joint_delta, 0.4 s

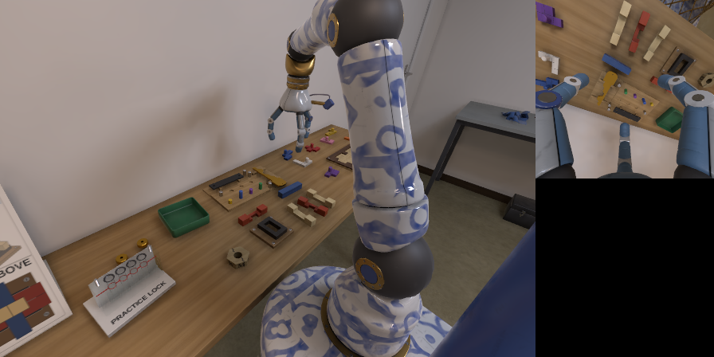R joints 6 22 -26 87 10 74 -127, 482 -200 208, -1 1 -100, -6 100 1, 106, tips 0 -64 147, 52 30 147, -52 30 147. Torso joints 516. Base. Camera -22 335 529, 63 -56 -54, -64 -77 5

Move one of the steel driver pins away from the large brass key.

R531570521509527422465480t500512500i491495500m509495500 B500500500
